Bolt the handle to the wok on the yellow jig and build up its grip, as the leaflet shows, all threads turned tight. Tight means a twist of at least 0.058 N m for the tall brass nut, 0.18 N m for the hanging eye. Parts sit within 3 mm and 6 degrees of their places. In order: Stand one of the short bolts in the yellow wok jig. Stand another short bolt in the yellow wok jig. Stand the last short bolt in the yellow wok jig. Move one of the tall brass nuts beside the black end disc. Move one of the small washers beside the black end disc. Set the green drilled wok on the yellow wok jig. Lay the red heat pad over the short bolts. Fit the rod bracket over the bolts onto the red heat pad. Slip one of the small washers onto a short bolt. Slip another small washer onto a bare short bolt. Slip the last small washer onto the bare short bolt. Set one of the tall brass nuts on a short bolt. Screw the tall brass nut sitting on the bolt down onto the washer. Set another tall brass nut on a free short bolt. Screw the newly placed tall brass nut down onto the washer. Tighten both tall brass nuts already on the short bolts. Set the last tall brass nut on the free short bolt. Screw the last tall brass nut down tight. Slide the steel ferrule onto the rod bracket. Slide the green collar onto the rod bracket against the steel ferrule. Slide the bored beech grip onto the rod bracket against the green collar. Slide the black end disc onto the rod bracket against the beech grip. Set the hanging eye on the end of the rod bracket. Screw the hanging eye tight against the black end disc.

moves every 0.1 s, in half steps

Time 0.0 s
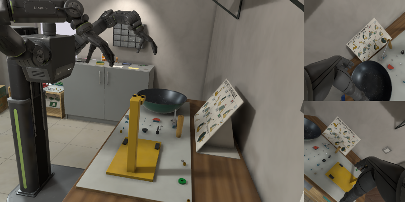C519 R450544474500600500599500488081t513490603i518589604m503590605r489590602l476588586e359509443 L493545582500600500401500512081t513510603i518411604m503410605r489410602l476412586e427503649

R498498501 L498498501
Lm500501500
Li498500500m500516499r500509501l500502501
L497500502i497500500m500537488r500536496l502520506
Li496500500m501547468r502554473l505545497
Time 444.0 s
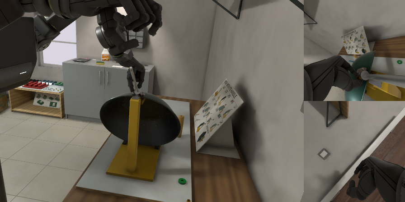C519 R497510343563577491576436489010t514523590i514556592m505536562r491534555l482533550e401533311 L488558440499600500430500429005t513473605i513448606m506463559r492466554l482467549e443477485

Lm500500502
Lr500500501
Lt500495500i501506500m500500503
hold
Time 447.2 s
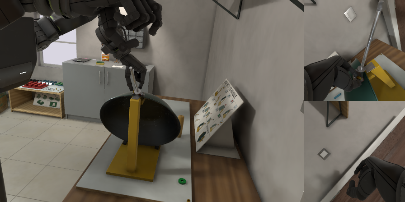C519 R497510343563577491576436489010t514523590i514556592m505536562r491534555l482533550e401533311 L488558441500600500400500499004t513473604i513450605m506462553r491465547l482465543e445488512

L497498499500384500500i499499500m500500501e498434367
L497498499502382499500i499498500m500502503r500500503l500501503e485430351
L498496501502386499500m500501503r500501503e488456366
L497496502502418499500i500499500l500501502
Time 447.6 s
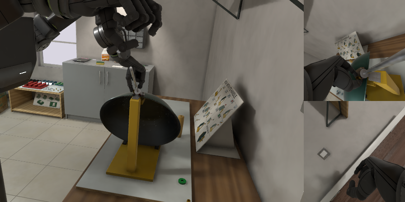C519 R497510342563577491576436488010t514523590i514556592m505536562r491534555l482533550e401533311 L488558440499600500417499444005t513473604i513449606m506463555r492465549l482466545e443478490

Lm500500502r500500502l500500501
Lr500500502l500500501
Lm500500502
Lr500500502l500500501
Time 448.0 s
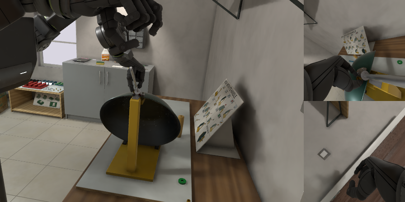C519 R497510343563577491576436489010t514523590i514556592m505536562r491534555l482533550e401533311 L488558441500600500430500429005t513473604i513448606m506463557r492466552l481466546e443477485

L497498499m500500502l500500501
Lr500500502l500500501
Lm499500502l500500501
Lt500496500i501506500m499500504r500501502l501501503
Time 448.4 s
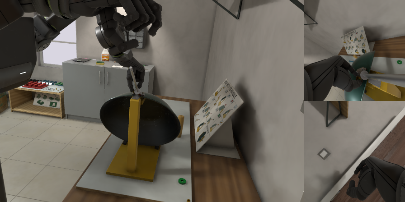C519 R497510342563577491576436489010t514523590i514556592m505536562r491534555l482533550e401533311 L488558440500600500430500429005t513473604i513448606m505463559r492466554l481466548e443477485

L498500504
Lt500496500i501506500
Lt500498500i500503499
Lt501494498i501508497m500500499r500500499l500500499
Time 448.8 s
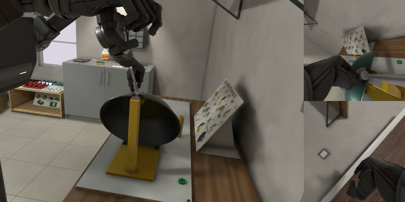C519 R497510343563577491576436489010t514523590i514556592m505536562r491534555l482533550e401533311 L488558440500600500430500429001t513471605i514452606m505463562r492466555l482467550e443477485

Lt501489496i502512495m500500497r500500497l500500498
Lt501488495i502512495l501500498
L499502503t501487496i502512496m500500497l501500498
L499502503500516500500t501489497m500500497r500500498l501499498
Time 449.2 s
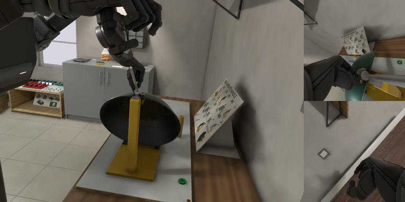C519 R497510343563577491576436489010t514523590i514556592m505536562r491534555l482533550e401533311 L488557440500600500429500429000t513466603i514455605m505463559r492467552l483467547e443477485

L498504501500544500500t500497500i501507498r500500498l500500498
L498506501500570500500t501497499m500500497r500500498l500500498
L497506502500586500500t501497499i501505498r500499498l500499499e492500568
L497506502500592500500t501495498i501506497l500499499e497516586
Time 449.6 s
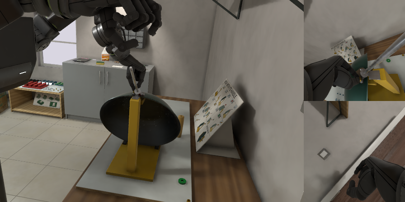C519 R497510343563577491576436489010t514523590i514556592m505536562r491534555l482533550e401533311 L488557440500600500408500461000t513466603i515457605m505463556r492466550l482466545e442477492

L497506502500594500500t501494498i501507497m500499498l500499499e507544604
L498506501500594500500t500493497i501509496r500499498l500499498e511562610
L499506503498594501500m500500498
L498506504498576501500m500500498e501554581
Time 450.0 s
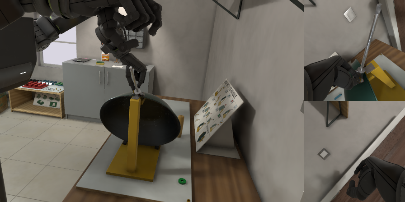C519 R497510343563577491576436489010t514523590i514556592m505536562r491534555l482533550e401533311 L488557440500600500401500514000t513466603i514457604m505462554r492465548l482465543e443484509

L498504504499548498500r500499499
hold
Lt501493498
hold
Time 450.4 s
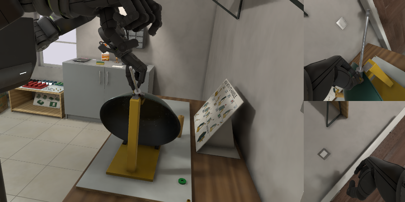C519 R497510343563577491576436489010t514523590i514556592m505536562r491534555l482533550e401533311 L488557440501600500404501528000t513466603i514457604m505462553r492464547l482465543e443488515

hold
L499500503
hold
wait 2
L498498501
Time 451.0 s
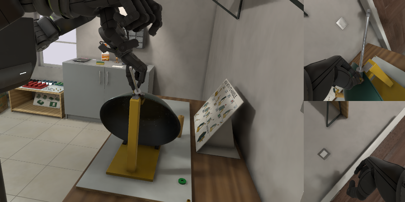C519 R497510343563577491576436489010t514523590i514556592m505536562r491534555l482533550e401533311 L488557440501600500404500528000t513466603i514458604m505462553r492464547l482465543e442488515

hold
hold
hold
L497500502
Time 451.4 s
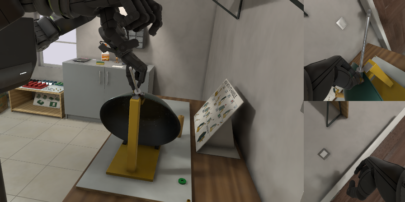C519 R497510343563577491576436489010t514523590i514556592m505536562r491534555l482533550e401533311 L488557440501600500404500528000t513466603i514458604m505462553r492464547l482465543e443488515

L497504502500498500500t501495498i501505498m500500501
L498508504t500501500i500498500m500500503r500501501l501501502
L498506504501496502500t500507501i499491501m500500505r500502506l500501504
L498506504501488502500t500509501i499489501m500501505r500501505l500502506
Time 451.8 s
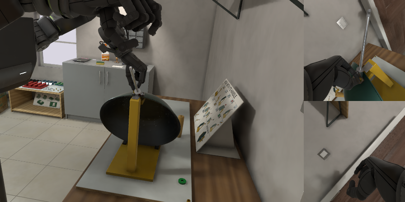C519 R497510343563577491576436489010t514523590i514556592m505536562r491534555l482533550e401533311 L488557440500600500404500527000t513467603i514456604m505462556r492465549l482466545e443488515

L497506502501456502500t500509502i499489502r500501503
L499504503500422500500t500505501i498489502m500500502r500500502l500501503e516480434
L498500501500396500500t500501500i499495501m500500502e515466403
L494498499500386500500i499500500r500500502e501446375
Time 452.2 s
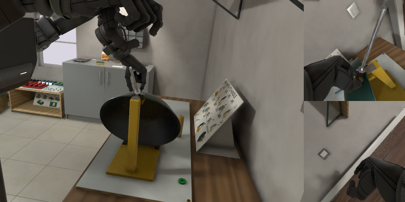C519 R497510343563577491576436489010t514523590i514556592m505536562r491534555l482533550e401533311 L488558441499600500400499491009t513475605i513445606m505463559r492466553l482468550e445485507

L494498499502380499500t500499500i500502500m500500502e485436351
L496496501502386499500r500500502e485452361
L497496502502418496500m500500502
hold
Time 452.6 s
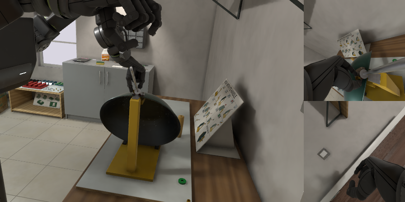C519 R497510342563577491576436488010t514523590i514556592m505536562r491534555l482533550e401533311 L488558440500600500425500433007t513474605i513446606m505463561r492466555l482468550e443477485

hold
L499498506500496500500
hold
hold
